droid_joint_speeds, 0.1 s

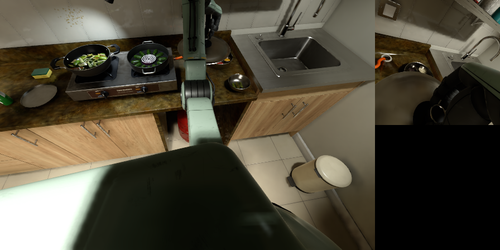R joints -79 69 70 -25 -108 26, 290 724 1174, 0 0 -100, 79 62 0, 31, tips 20 31 148, 30 80 150, 8 82 149, -13 52 68. Torso joints 560. Base. Head 76 58. Camera 47 67 1526, 13 52 -85, 97 -24 0

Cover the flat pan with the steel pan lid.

[-0.01, 0.00, 0.00, -0.01, 0.00, 0.00, 0.85, 0.000, 0.000, 0.000, 0.000, 0.000, 0.000, 0.000, 0.000, 0.000, 0.000, 0.000, 0.000, 0.000, 0.213, 0.005, 0.53, 0.00, 0.00]
